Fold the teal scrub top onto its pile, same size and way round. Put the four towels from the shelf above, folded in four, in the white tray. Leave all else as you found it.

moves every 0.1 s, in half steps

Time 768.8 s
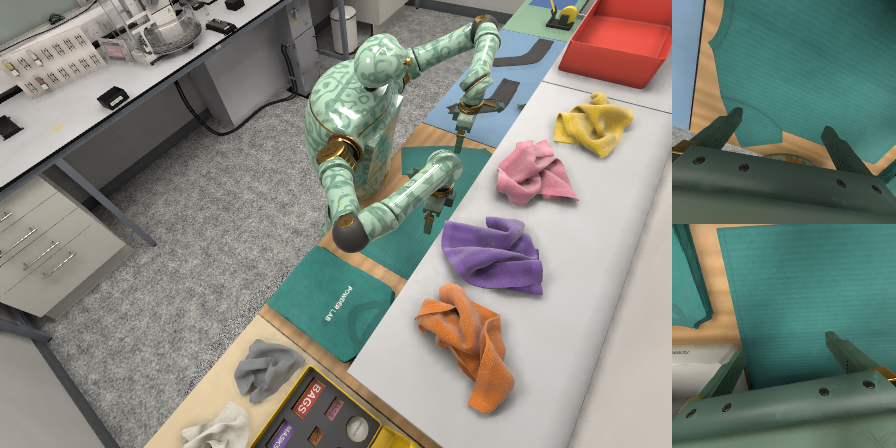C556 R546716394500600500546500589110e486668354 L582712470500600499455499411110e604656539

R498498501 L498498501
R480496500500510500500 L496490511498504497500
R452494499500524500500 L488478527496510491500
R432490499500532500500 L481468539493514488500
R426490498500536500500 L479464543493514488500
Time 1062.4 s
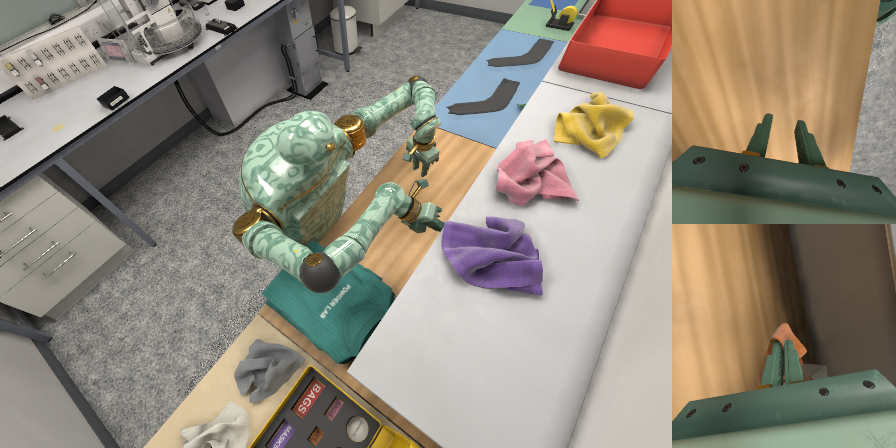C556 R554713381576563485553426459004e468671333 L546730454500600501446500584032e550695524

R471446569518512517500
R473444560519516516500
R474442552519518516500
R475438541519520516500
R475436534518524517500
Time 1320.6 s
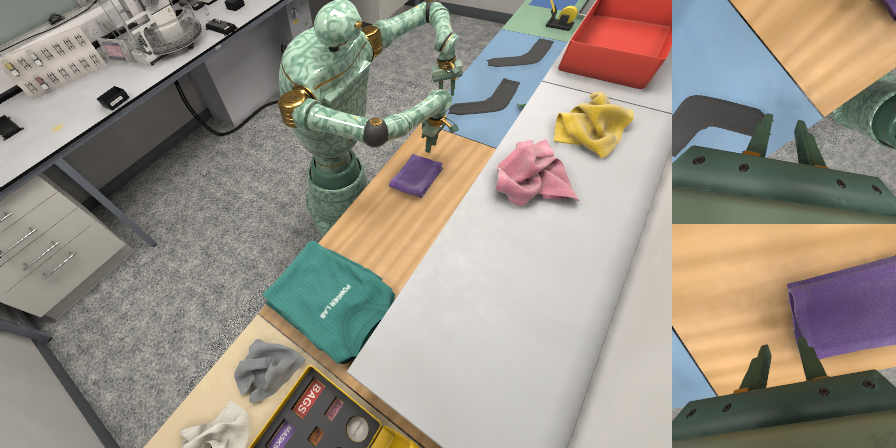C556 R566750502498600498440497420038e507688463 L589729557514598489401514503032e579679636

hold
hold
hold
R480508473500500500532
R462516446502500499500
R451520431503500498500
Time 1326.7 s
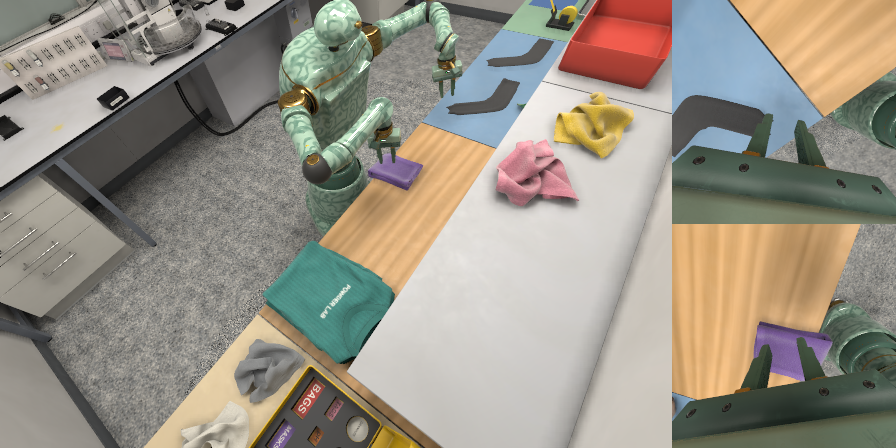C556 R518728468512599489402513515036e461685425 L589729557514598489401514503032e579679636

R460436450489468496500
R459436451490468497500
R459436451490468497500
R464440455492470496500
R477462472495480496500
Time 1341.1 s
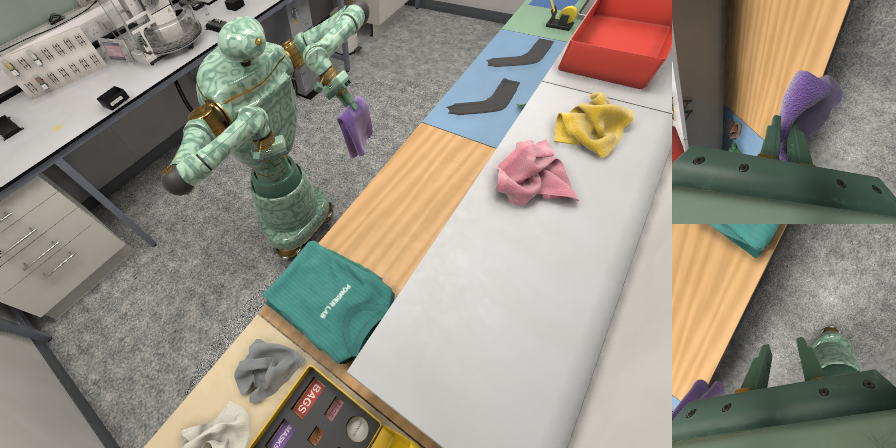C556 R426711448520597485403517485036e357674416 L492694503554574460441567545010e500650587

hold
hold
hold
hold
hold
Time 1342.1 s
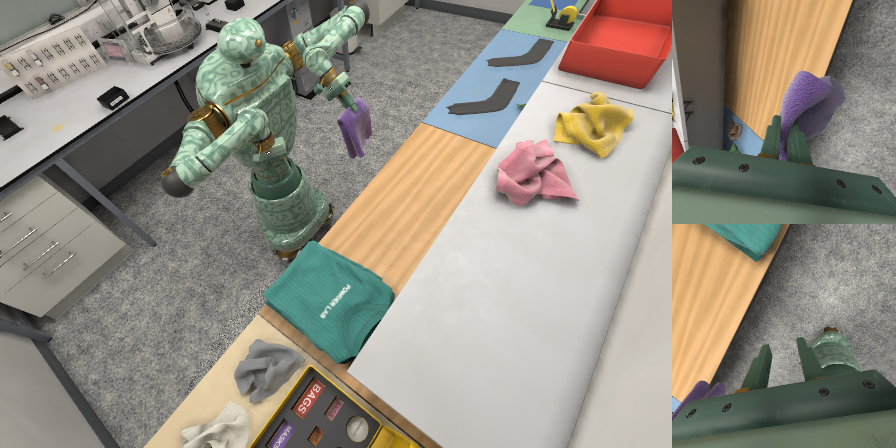C556 R426711445520597485403517485036e357674414 L492694500553574460441567545010e500650584

L498498501 B510488500
B511485500
B513483501
B515481501
B517479500
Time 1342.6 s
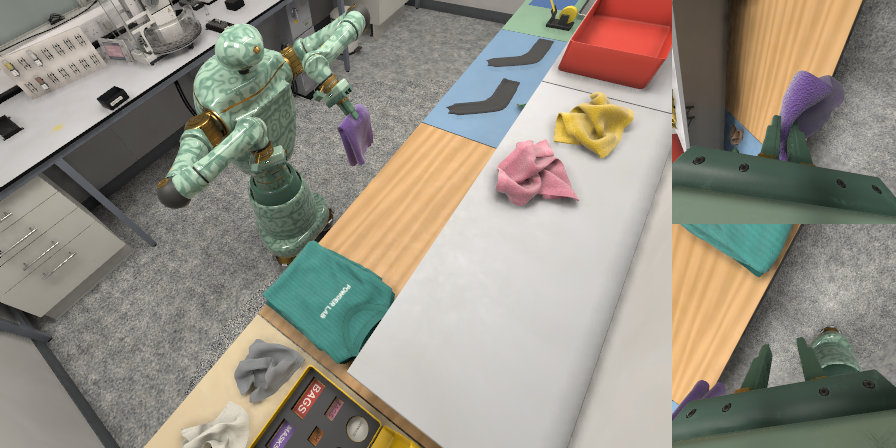C556 R426711435520597485403517485036e358674404 L492694489554574460441567544010e501650574

B518477500
B519475500
B521473500
B522472500
B524470501
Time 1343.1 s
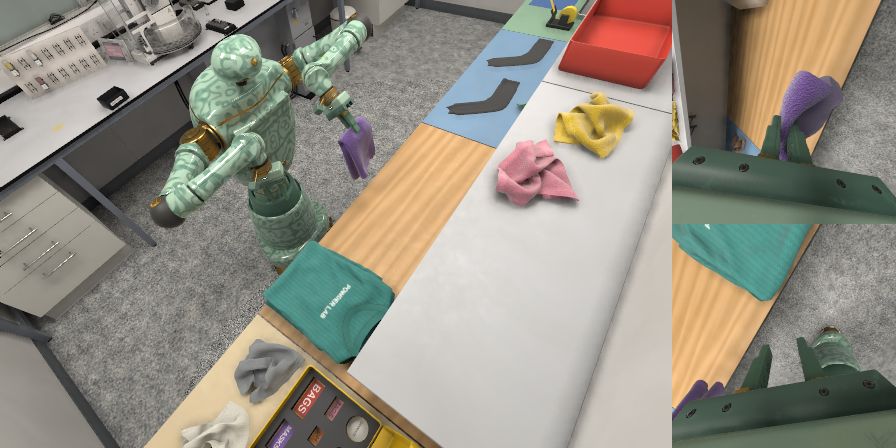C556 R427711417520597485403517485036e358674387 L492694472554574460441567544010e501650557

B525469501
B525468501
B526467500
B527466500
B527465500
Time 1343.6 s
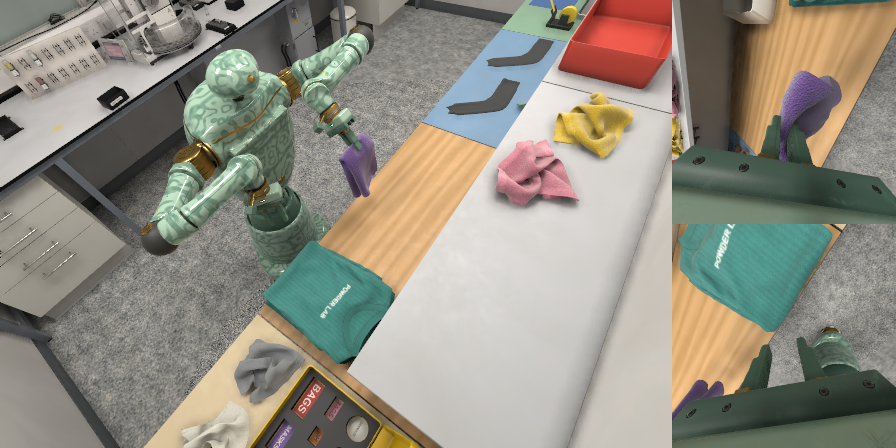C556 R427711395520597486403517485036e359674365 L493694450554574460440567544010e501650536

B527464501
B528464501
B528464500
B528464500
B528465500
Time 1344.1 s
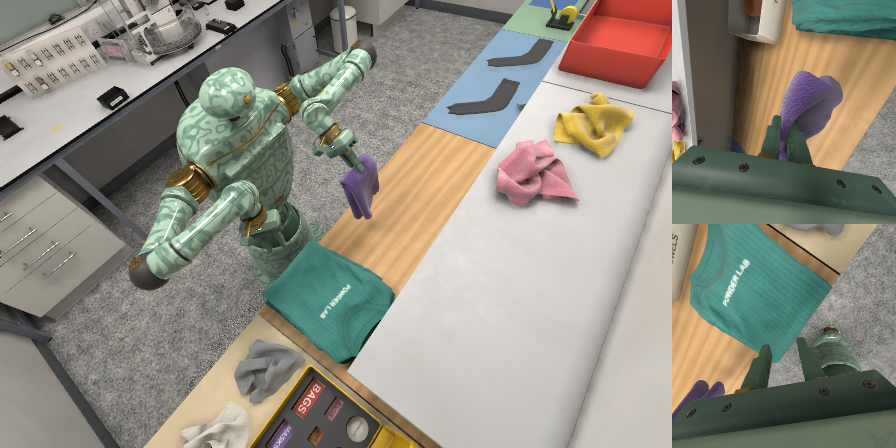C556 R428711371520597486403517484036e360674341 L494694426554574460440567544010e502650512

B528465501
B528465501
B527466501
B526467500
B525468500
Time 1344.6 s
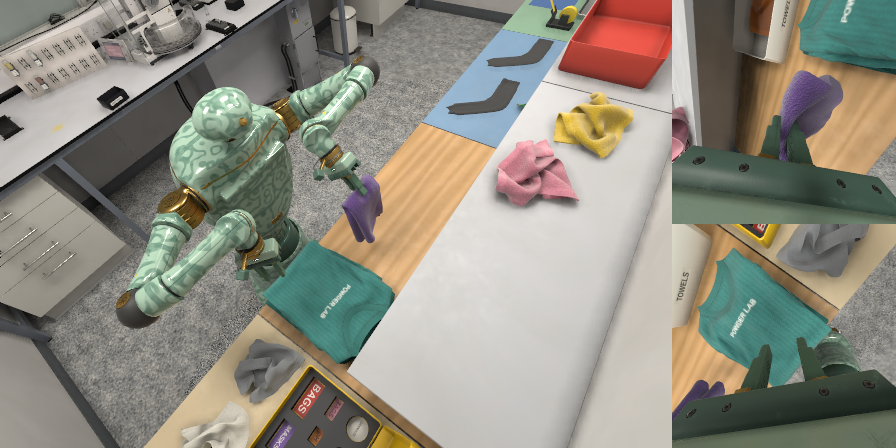C556 R429711348520597486403517484036e361674317 L494694403554574460440567544010e502650489

B524469500
B523470500
B522472500
B521473501
B519475501
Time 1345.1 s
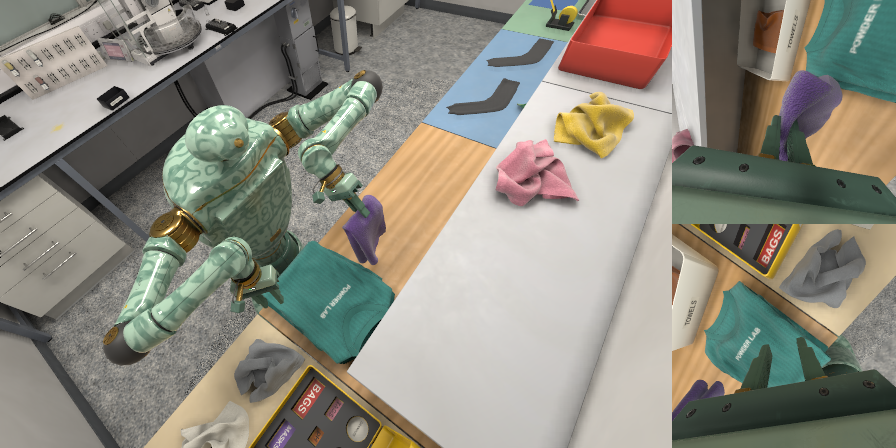C556 R430711330520597486403517484036e361674298 L495694385554574460440567544010e503650469

B518477500
B516479500
B515481500
B513484500
B511486500
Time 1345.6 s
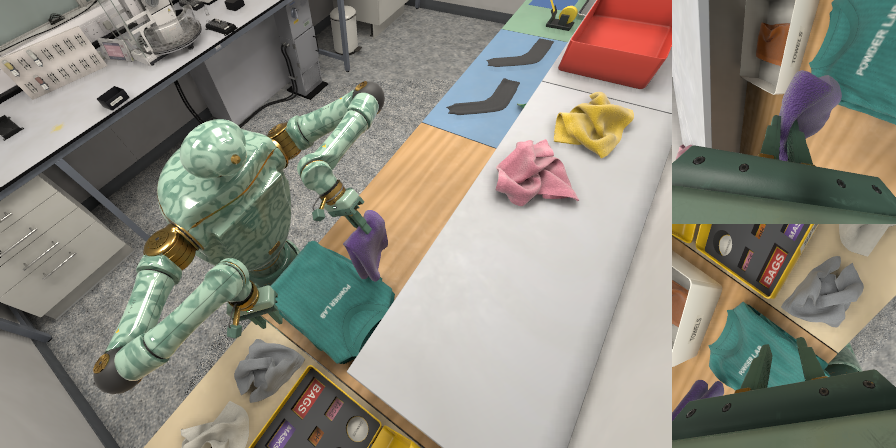C556 R430711315520597486403517484036e362674284 L495694371554574460440567544010e503650456

B509488500
B508490500
B506493500
B504496500
hold
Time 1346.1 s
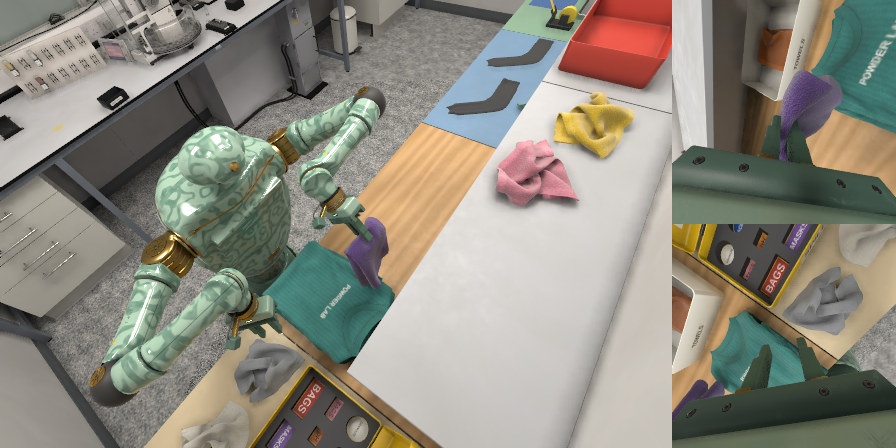C556 R430711310520597486403517484036e362674278 L496694366554574460440567544010e503650450

B500499500
B500499500
B501498500
B502497500
B503496501
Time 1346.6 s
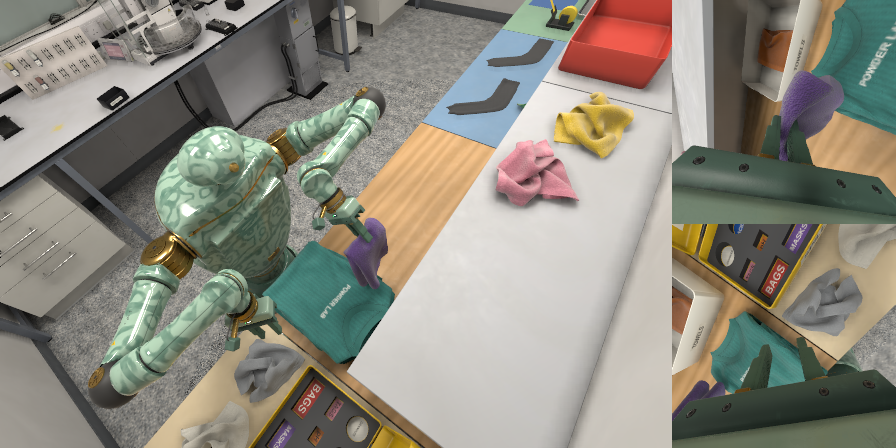C556 R430711309520597486403517484036e362674277 L496694365554574460440567544010e503650449

B504496501
B504495500
B504494500
B505494500
B506493500
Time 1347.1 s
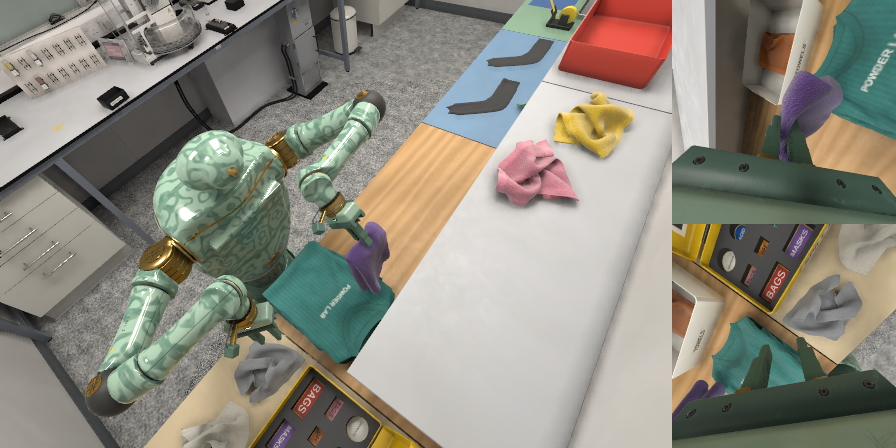C556 R430711306520597486403517484036e362674273 L496694361554574460440567544010e503650445

B506493500
B506492500
B506492500
B506492500
B507492500
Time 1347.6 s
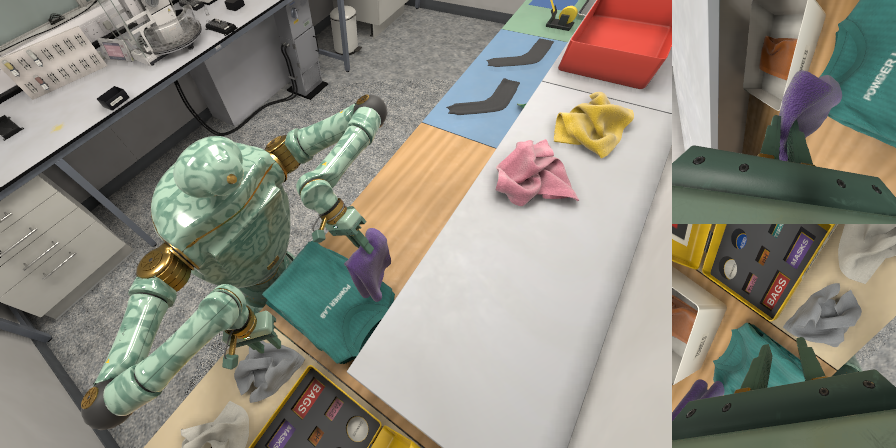C556 R431711301520597486403517484036e362674268 L496694356554574460440567544010e504650440

B507491500
B507491500
B507491500
B507492500
B506492500
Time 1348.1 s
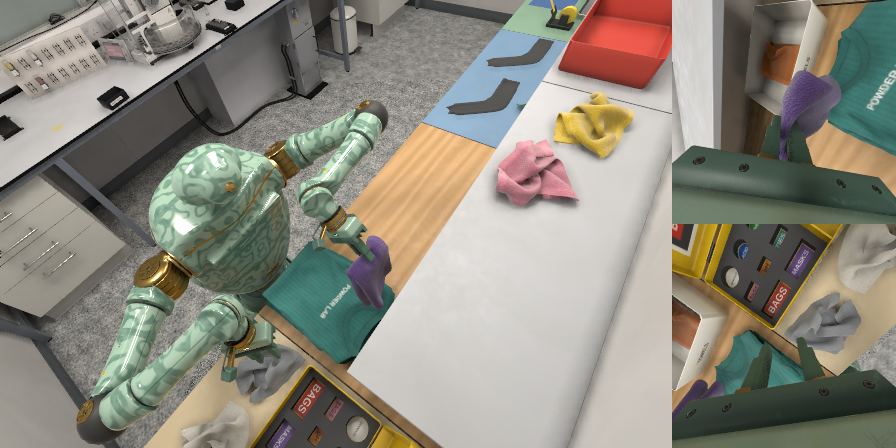C556 R431711295520597486403517484036e363674262 L496694350554574460440567544010e504650434

B506492500
B506492500
B506493500
B505494500
B504494500
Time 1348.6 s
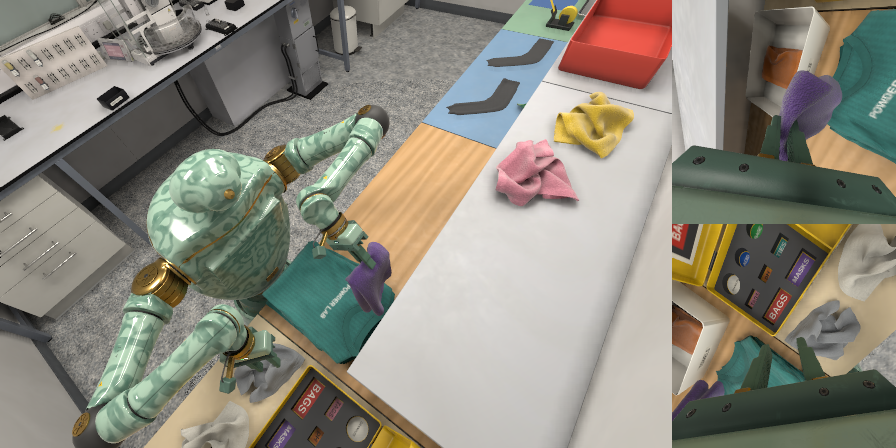C556 R431711290520597486403517484036e363674257 L496694345554574460440567544010e504650429

B504495500
B504495501
B503496500
B502497500
B502498500
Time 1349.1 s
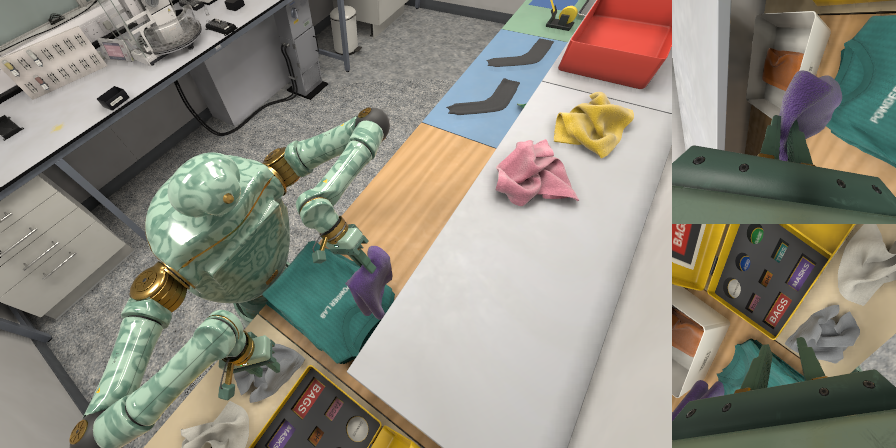C556 R431711287520597486403517484036e363674255 L496694343554574460440567544010e504650426

hold
hold
hold
B500499500
B501499500
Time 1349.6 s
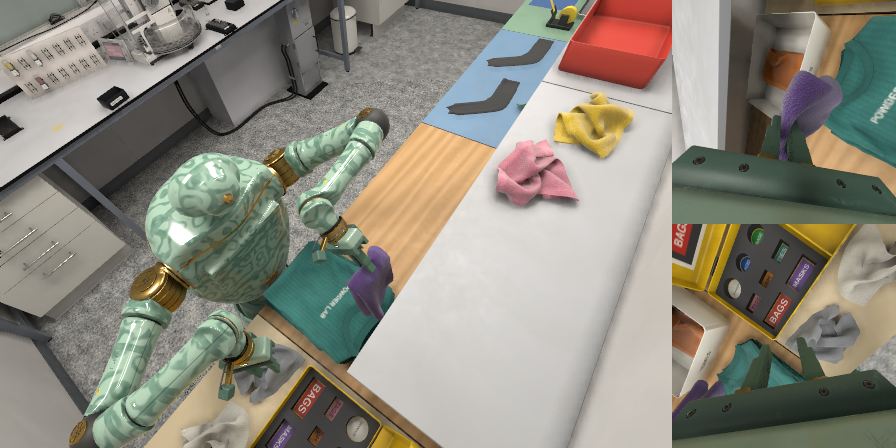C556 R431711287520597486403517484036e363674254 L496694343554574460440567544010e504650426

B501498500
B502498500
B502498500
B502498500
B502497500
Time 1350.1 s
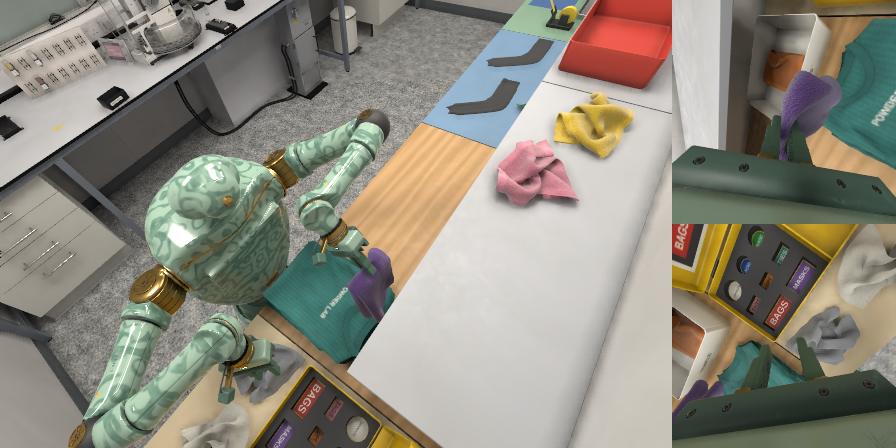C556 R431711285520597486403517484036e363674253 L497694341554574460440567544010e504650425

B502496500
B503496500
B503496500
B503496500
B503496500
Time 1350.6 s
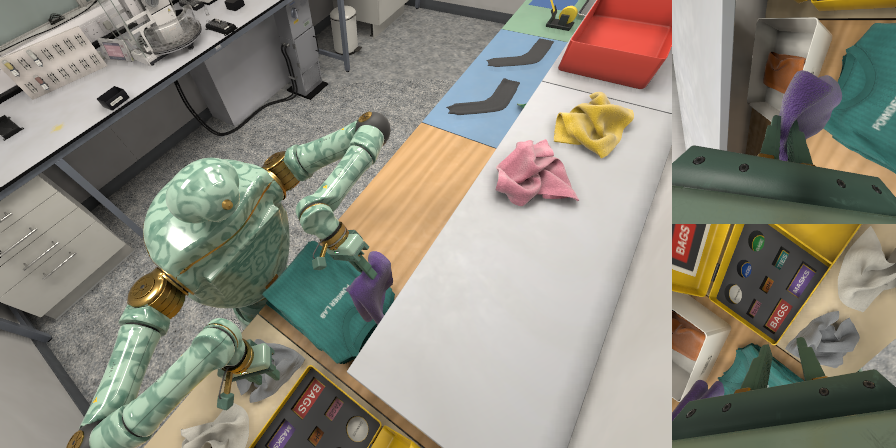C556 R431711283520597486403517484036e363674250 L496694338554574460440567544010e504650422

B503496500
B504496500
B504496500
B503496500
B503496500
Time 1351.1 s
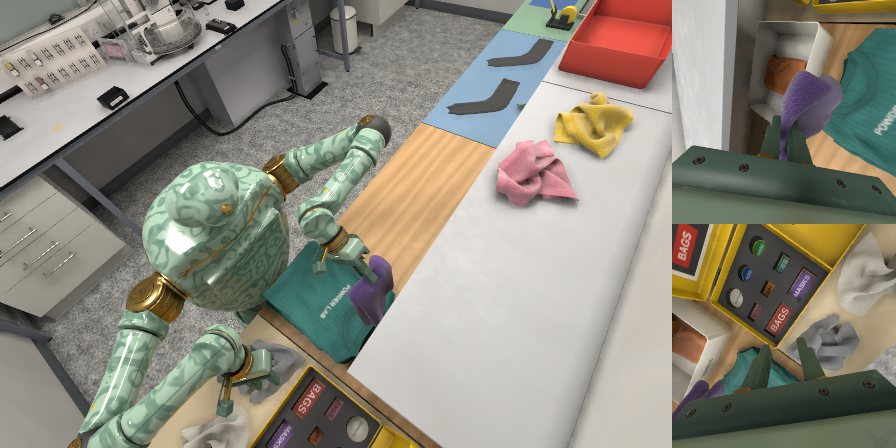C556 R432711280520597486403517484036e363674247 L497694336554574460440567544010e504650419

B503496500
B503496500
B503496500
B503496500
B503496500
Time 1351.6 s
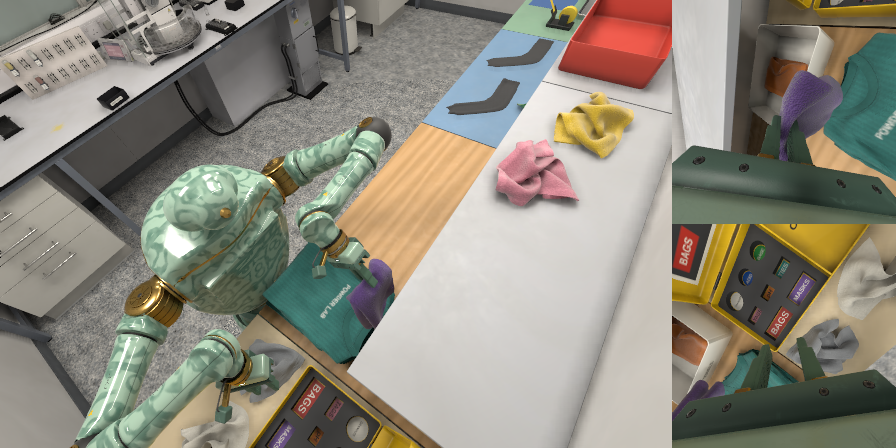C556 R431711278520597486403517484036e363674245 L497694333554574460440567544010e504650417

B503497500
B502497500
B502498500
B502498500
hold
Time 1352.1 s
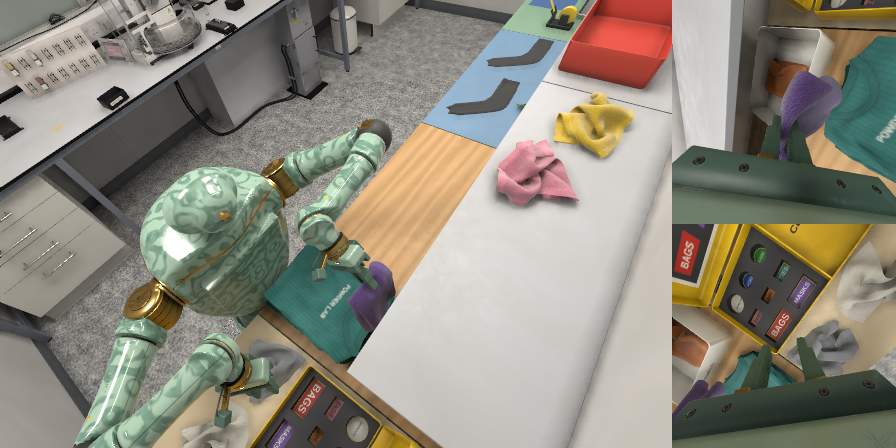C556 R432711276520597486403517484036e363674243 L497694331554574460440567544010e504650415

B501499500
hold
B500499500
hold
hold
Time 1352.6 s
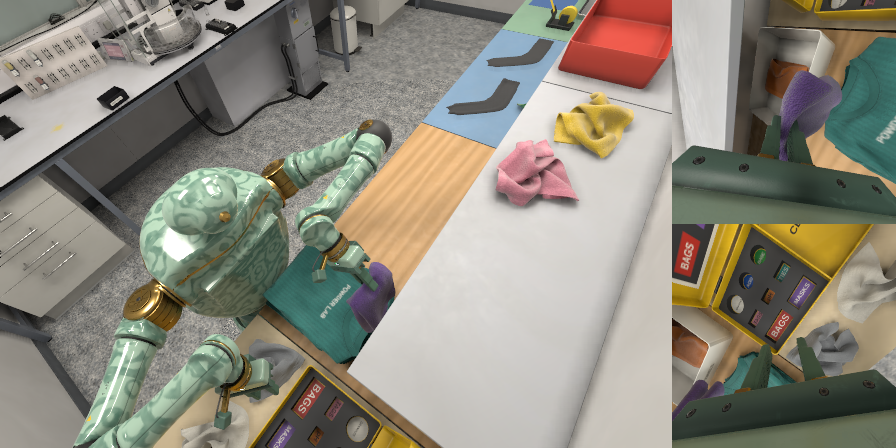C556 R431711275520597486403517484036e363674242 L497694331554574460440567544010e504650414

hold
hold
hold
hold
hold
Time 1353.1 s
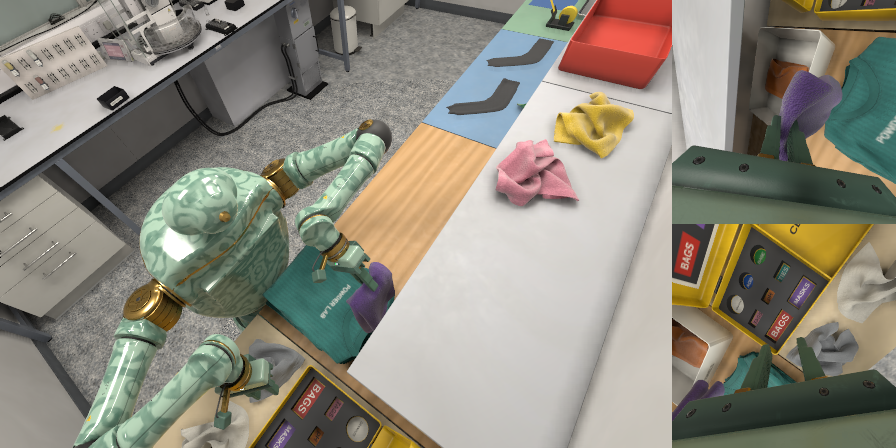C556 R431711275520597486403517484036e363674242 L497694331554574460440567544010e504650414

hold
hold
hold
hold
hold
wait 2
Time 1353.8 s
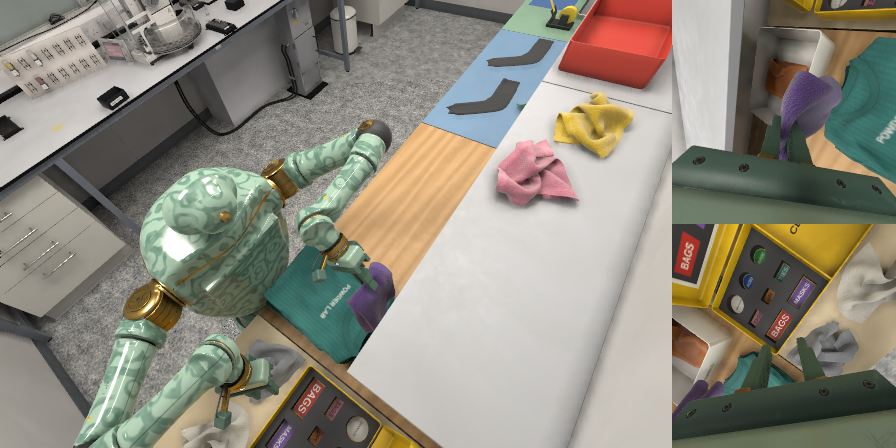C556 R431711275520597486403517484036e363674242 L497694331554574460440567544010e504650414

hold
hold
L513502490493500490500
L527504480486502481500
L534504475482502476500
L534504475481502474500
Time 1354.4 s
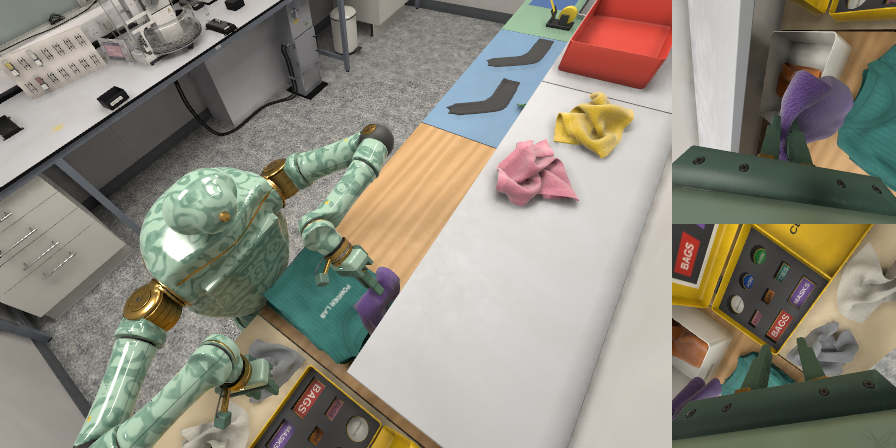C556 R431711275520597486403517484036e363674242 L502695327561565454448576539010e506653413

L532506473481500474500
L534510475482500476500
L535514474482500476500
L537518473482502476500
L537518473482502476500
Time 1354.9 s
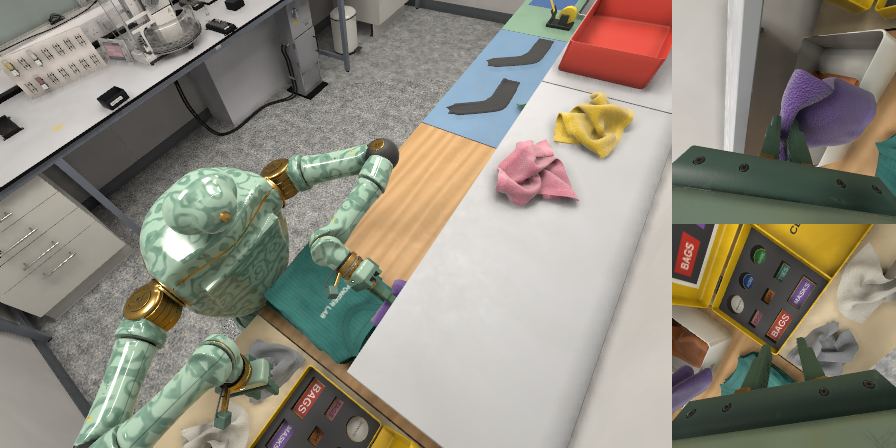C556 R431711275520597486403517484036e363674242 L511698320573542446467591525010e509663410

L534518475483500478500
L518510484489500486500
hold
L498498501
hold
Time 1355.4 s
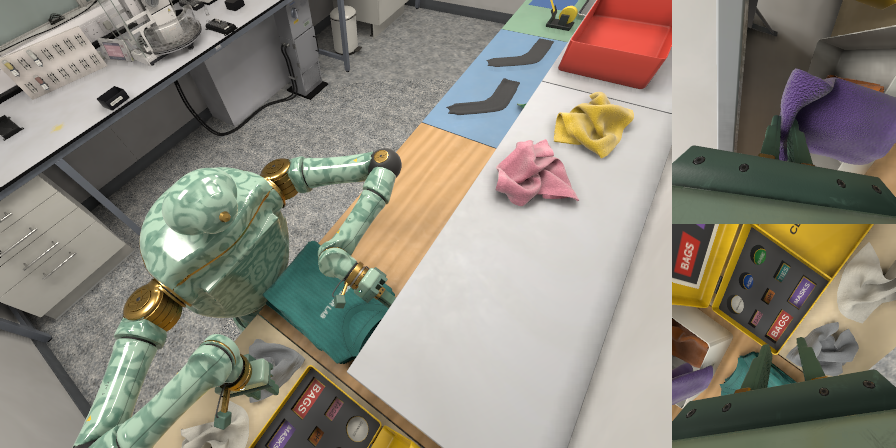C556 R431711275520597486403517484036e363674242 L516701316576530443476595518010e510669408

hold
L500498500499500498500
hold
hold
hold
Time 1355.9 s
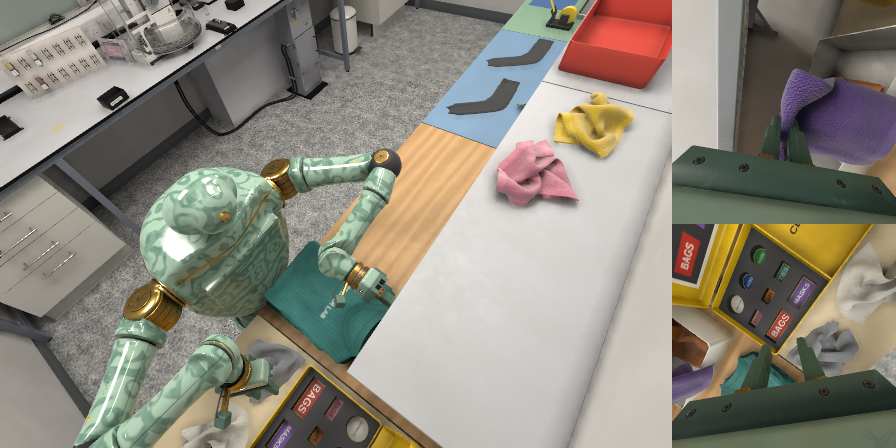C556 R431711275520597486403517484036e363674242 L516701316577529443477596518010e510669408

hold
hold
hold
hold
hold
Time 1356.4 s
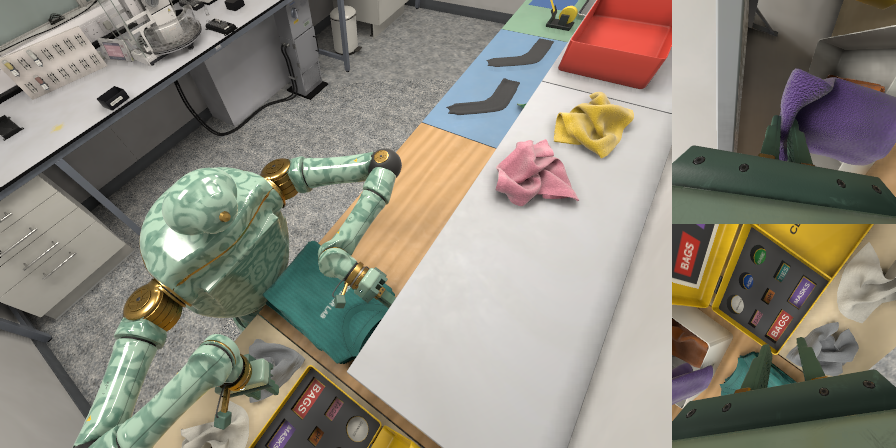C556 R431711275520597486403517484036e363674242 L516701316576529443477596518010e510669408

L516512488492500489500
L534522475483500478500
L545526467482500476500
L547522465486502481500e500526480
L547516465488502484500e496514475
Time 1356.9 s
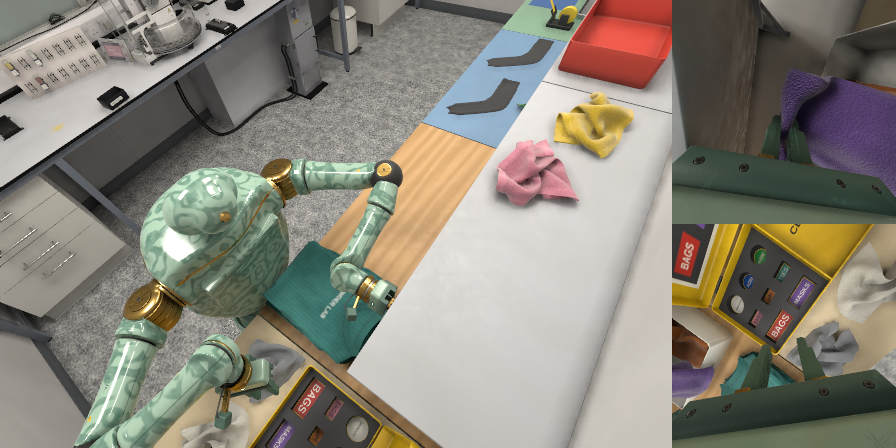C556 R432711275520597486403517484036e363674242 L523705311580514441489599508010e511677404

L548512464490502487500
L551508462
L553502461498500497500
L551498462498500497500
L548498464e492494473
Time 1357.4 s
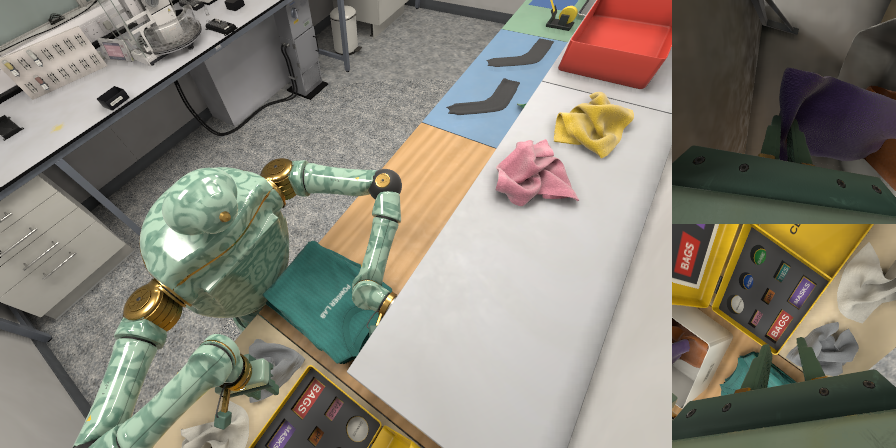C556 R431711275520597486403517484036e363674242 L538708299580504440497600502010e510679398

L530498477
hold
hold
hold
L500498500
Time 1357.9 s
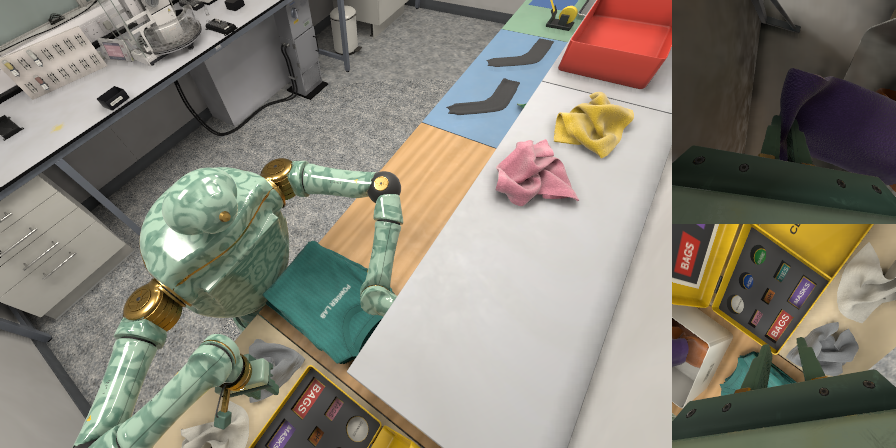C556 R431711275520597486403517484036e363674242 L542708297580504440497600502010e509678395

hold
hold
hold
hold
hold
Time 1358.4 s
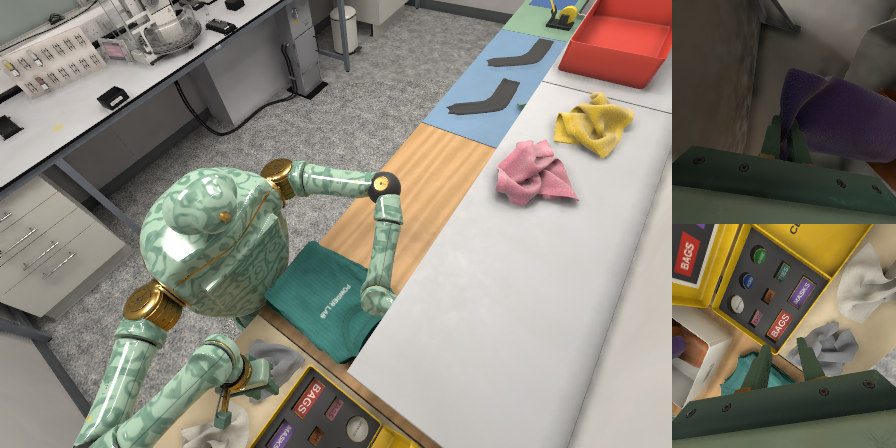C556 R431711275520597486403517484036e363674242 L542708296580504440497600502010e509678395

hold
hold
hold
hold
hold
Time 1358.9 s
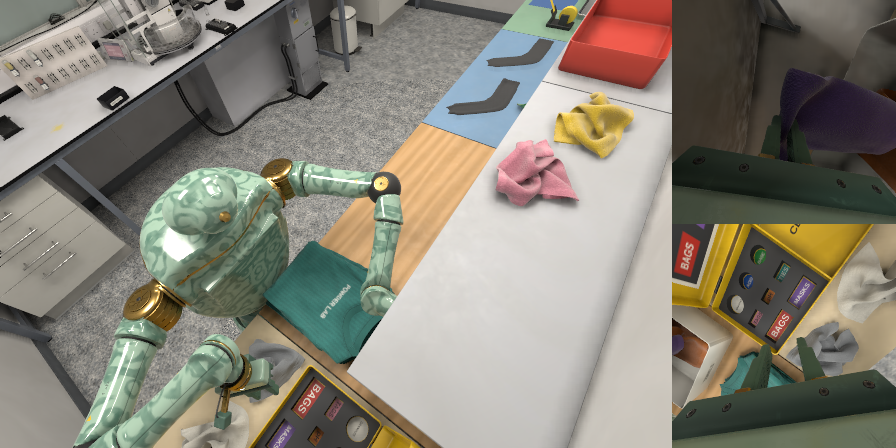C556 R431711275520597486403517484036e363674242 L542708296580504440497600502010e509678395

hold
hold
hold
hold
hold
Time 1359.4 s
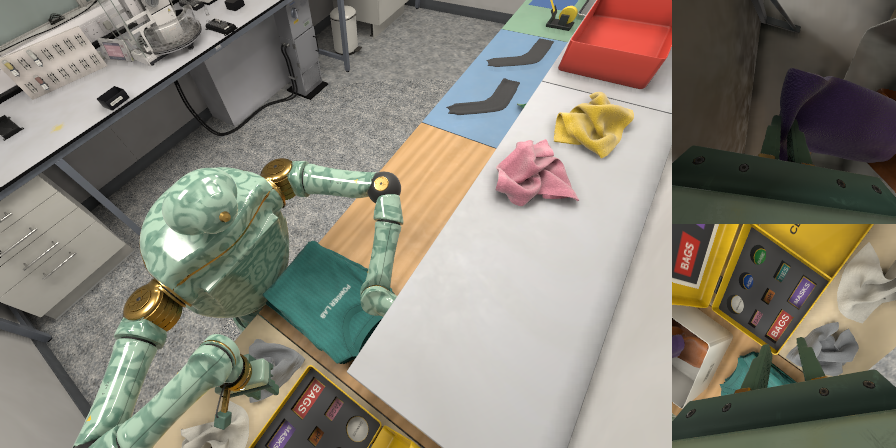C556 R431711275520597486403517484036e363674242 L542708296580504440497600502010e509678395

hold
hold
hold
hold
hold
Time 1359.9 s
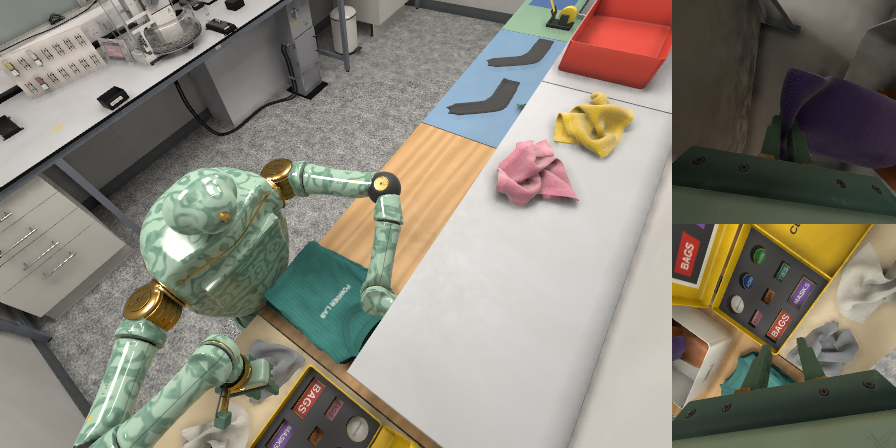C556 R431711275520597486403517484036e363674242 L542708296580504440497600502010e509678395

hold
hold
hold
hold
hold
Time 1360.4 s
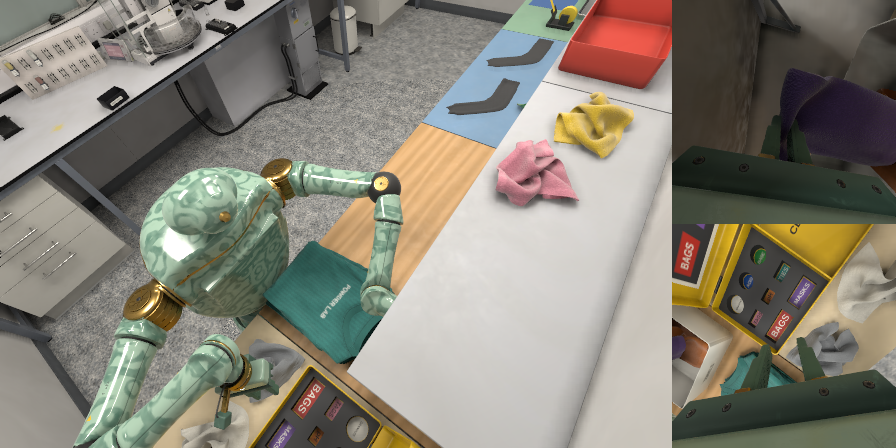C556 R431711275520597486403517484036e363674242 L542708296580504440497600502010e509678395

hold
hold
hold
hold
hold
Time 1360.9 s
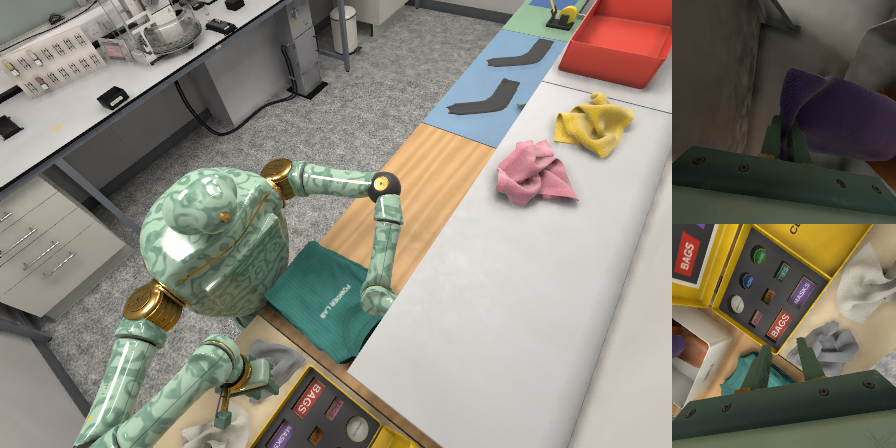C556 R431711275520597486403517484036e363674242 L542708296580504440497600502010e509678395

hold
hold
hold
hold
hold
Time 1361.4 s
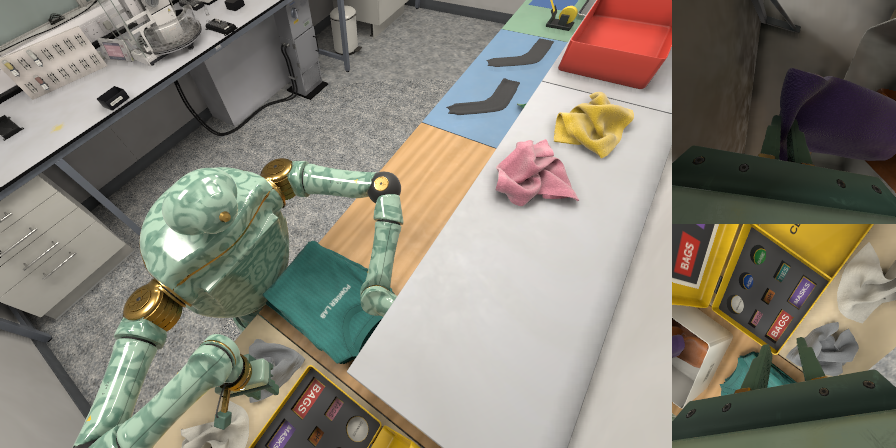C556 R431711275520597486403517484036e363674242 L542708296580504440497600502010e509678395

hold
hold
hold
L495498504
L479500516501500502500
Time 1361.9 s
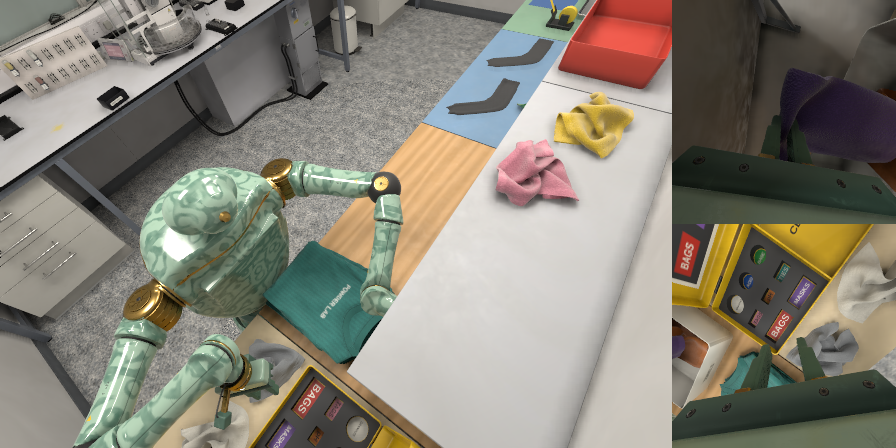C556 R431711275520597486403517484036e363674242 L542708297580504440497600502010e509678395

L462500529502500503500
L452500536504500505500
L451500539505500506500e505494524
L452502536506500508500e504488522
L455502533510498513500
